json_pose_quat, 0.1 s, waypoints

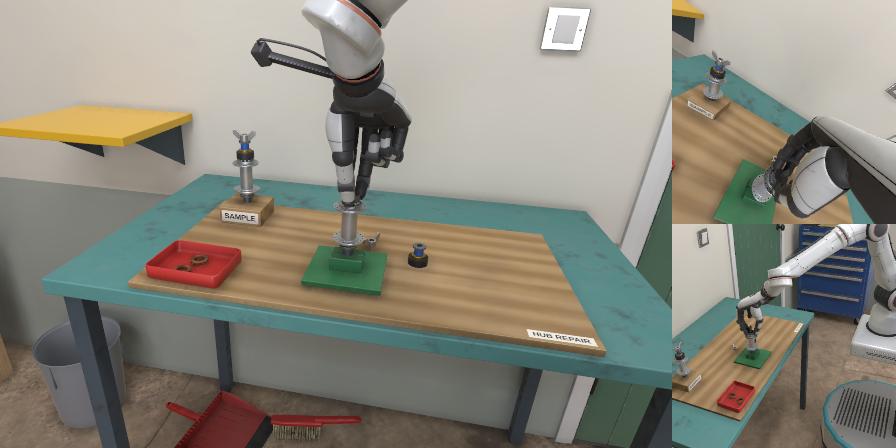R 581 396 163, 1 1 -100, 99 -11 1, 17, tips 18 46 176, 34 83 177, 9 86 178, -14 58 81, -31 59 73. Base. Camera -74 291 401, 90 17 -41, 20 -98 4
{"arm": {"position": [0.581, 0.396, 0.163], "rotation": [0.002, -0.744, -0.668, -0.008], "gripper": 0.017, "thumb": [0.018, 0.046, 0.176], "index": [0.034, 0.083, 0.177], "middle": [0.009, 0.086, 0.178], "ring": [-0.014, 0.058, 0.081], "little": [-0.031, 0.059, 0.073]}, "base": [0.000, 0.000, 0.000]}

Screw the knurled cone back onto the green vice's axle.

{"arm": {"position": [0.581, 0.395, 0.164], "rotation": [-0.001, -0.749, -0.662, -0.005], "gripper": 0.004, "thumb": [0.025, 0.063, 0.171], "index": [0.033, 0.076, 0.175], "middle": [0.008, 0.074, 0.174], "ring": [-0.014, 0.060, 0.080], "little": [-0.030, 0.060, 0.072]}}
